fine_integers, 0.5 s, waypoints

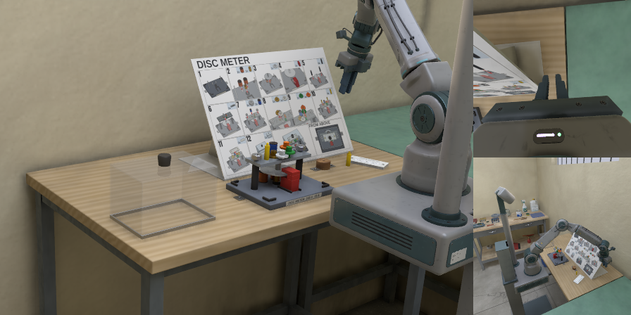R 621 -307 171, 26 0 -96, 1 -100 0, 13. Base. Camera -815 1323 631, 73 -61 -31, -63 -78 5
62057,-30688,17112,31125,150,4158,1317,0,0,0

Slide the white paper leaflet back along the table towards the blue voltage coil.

62337,-26996,16006,31086,152,4076,1317,3,1,-2
